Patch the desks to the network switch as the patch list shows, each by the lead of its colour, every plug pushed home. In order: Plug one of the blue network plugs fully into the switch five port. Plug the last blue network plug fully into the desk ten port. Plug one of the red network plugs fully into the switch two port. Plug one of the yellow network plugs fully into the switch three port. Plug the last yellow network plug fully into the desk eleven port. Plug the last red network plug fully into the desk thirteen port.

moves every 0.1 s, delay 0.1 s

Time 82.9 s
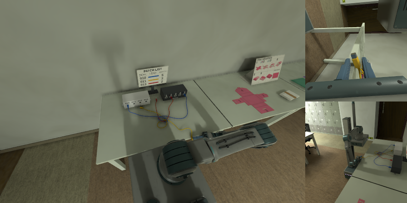C549 R578701324401516497484401494029e618610297

R498500499499500499500
R496500499498501499500
R495500499498501499500
R496500499498501500500
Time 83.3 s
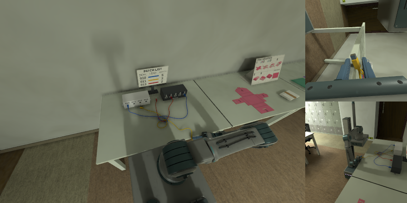C549 R577701324401517497483402496029e618610297

R496500499498501500500
R496500499498501500500
hold
hold
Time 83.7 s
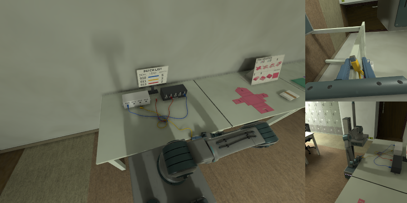C549 R576701323401517498483401498029e618609297

hold
R500500500500500500472
hold
hold
hold
